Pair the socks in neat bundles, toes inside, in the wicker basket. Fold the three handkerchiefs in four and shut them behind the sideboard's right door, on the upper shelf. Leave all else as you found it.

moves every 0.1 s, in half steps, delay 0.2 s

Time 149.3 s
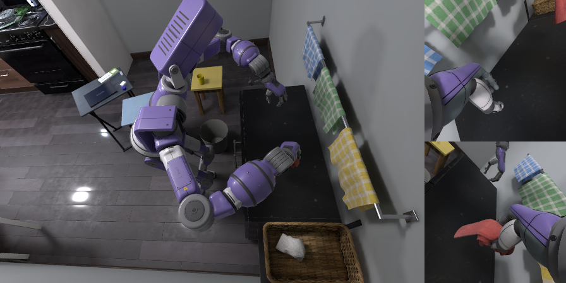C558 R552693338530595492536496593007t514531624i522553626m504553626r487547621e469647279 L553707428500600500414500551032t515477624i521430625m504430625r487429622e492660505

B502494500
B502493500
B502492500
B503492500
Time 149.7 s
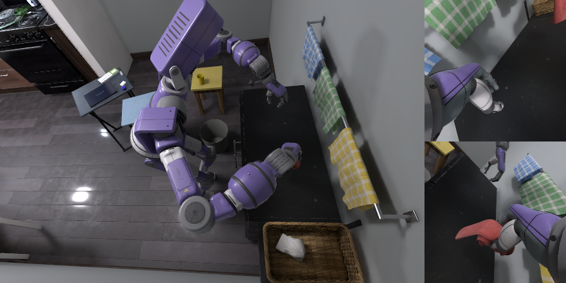C558 R553693336530595492536496593007t514531624i522553626m504553626r487547621e470647277 L554707426500600500414500551032t515477624i521430625m504430625r487429622e493660503

B503491499
R502502501500502500500 B503490499
B503490500
R498500499 B503490500
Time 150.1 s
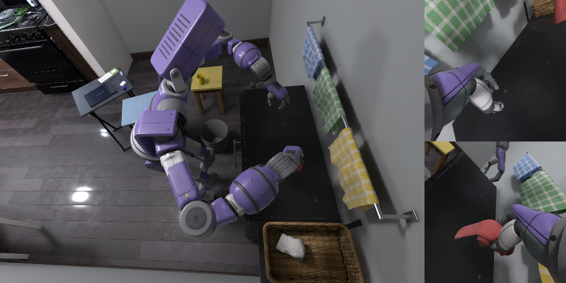C558 R554693332530595492537496593007t514531624i522553626m504553626r487547621e471647273 L555707422500600500414500551032t515477624i521430625m504430625r487429622e494660498

B503490500
B503491500
B503492500
B502492500
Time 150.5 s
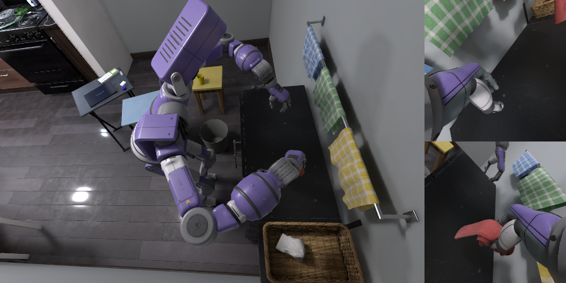C558 R555694327530595492537496593007t514531624i522553626m504553626r487547621e472647268 L556707417500600500414500551032t515477624i521430625m504430625r487429622e496660494

B502493500
B502494500
B502495500
B501496500
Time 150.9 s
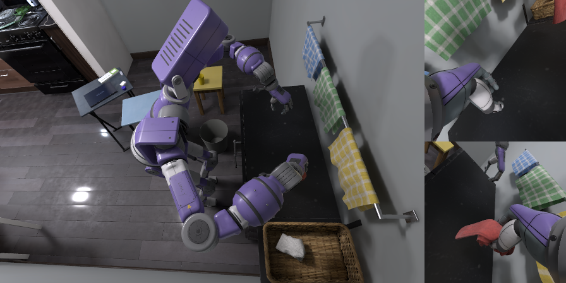C558 R556694324530595492537496593007t514531624i522553626m504553626r487547621e473647265 L557707414500600500414500551032t515477624i521430625m504430625r487429622e496660491

hold
hold
B501499500
B501496499
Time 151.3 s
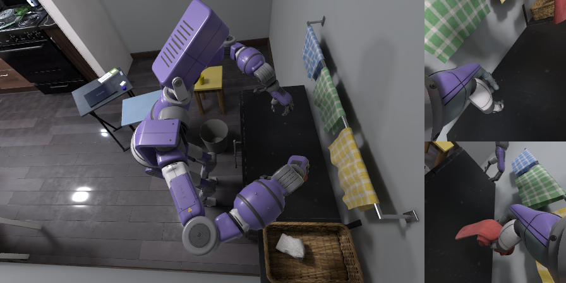C558 R556694322530595492537496593007t514531624i522553626m504553626r487547621e473647264 L557707413500600500414500551032t515477624i521430625m504430625r487429622e497660490

B502494499
B502492500
B503491500
B503491500
